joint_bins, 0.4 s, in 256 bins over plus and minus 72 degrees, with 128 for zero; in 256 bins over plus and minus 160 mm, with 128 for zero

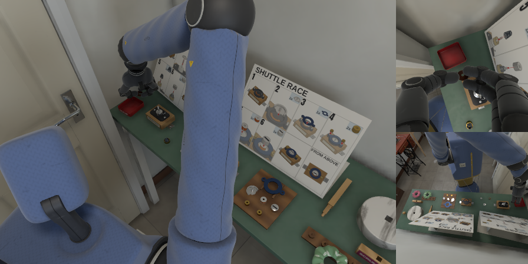R joints 145 -4 -125 107 -24 21 -107, 657 299 122, 24 32 -92, 75 -67 -4, 6, tips 0 -17 159, 15 11 161, -15 13 161. Torso joints 456. Base. Camera -47 -351 930, 57 32 -76, 42 -90 -6

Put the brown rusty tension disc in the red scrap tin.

121 127 123 119 146 139 79 0 128 128 128 128 128 128 128 128 128 128 128 128 128
